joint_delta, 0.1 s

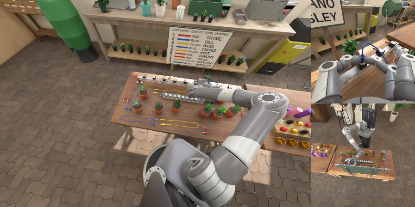R joints 16 75 54 105 57 -99 67, 771 158 136, 91 -24 -34, -25 -97 3, 6, tips 0 -17 159, 30 95 177, 0 11 161, -30 98 175. Torso joints 746. Base. Head 35 61. Camera -8 194 857, 40 28 -87, 57 -82 0

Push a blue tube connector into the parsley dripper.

R496509493493496505501494t500517489i500500500m500474483r500500500 B500500500
